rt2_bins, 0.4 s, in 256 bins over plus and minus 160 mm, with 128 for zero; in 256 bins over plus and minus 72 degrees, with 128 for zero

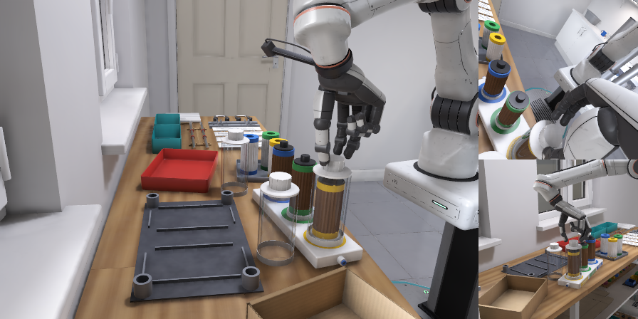R 533 117 233, 0 0 -100, -90 -44 0, 53, tips 22 31 176, 33 105 178, 9 105 178, -14 57 93, -30 56 84. Base. Camera 1004 760 484, -35 -87 -33, -93 37 3

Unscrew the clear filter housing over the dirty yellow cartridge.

0 128 128 121 128 128 128 151 127 128 128 128 127 128 128 127 128 127 128 128 128 128 128 128 128 128
